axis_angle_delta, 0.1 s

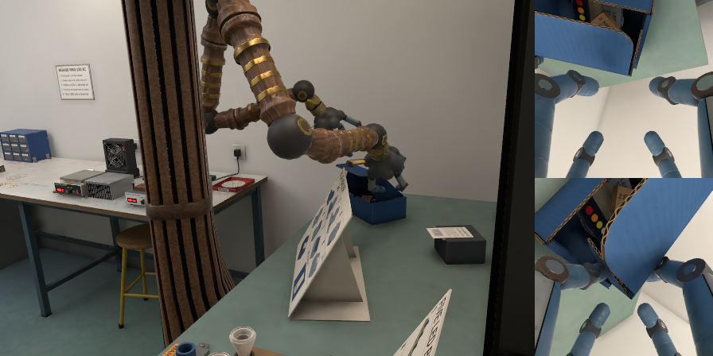R 617 -24 154, 42 59 -70, 77 18 61, 60, tips 0 -40 179, 40 0 179, 0 40 179, -40 0 179. L 523 169 247, 61 7 -79, -75 37 -55, 90, tips 0 55 179, 54 0 179, 0 -54 179, -54 0 179. Base. Camera 36 -1544 629, 9 96 -27, 99 -11 -5

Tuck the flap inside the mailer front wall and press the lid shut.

right position: 0.0 0.0 -0.1; rotation: -0.43 -0.90 0.02 0.1; gripper: 6.0; thumb: 0.0 0.1 0.0; index: -0.1 -0.3 0.0; middle: 0.0 0.0 0.0; ring: 0.0 0.0 0.1
left position: 0.2 -4.8 0.2; rotation: 0.87 0.14 -0.48 9.3; gripper: 9.0; thumb: 0.0 0.1 0.0; index: 0.0 0.0 0.0; middle: 0.0 0.0 0.0; ring: 0.0 0.0 0.0
base: 0.0 0.0 0.0
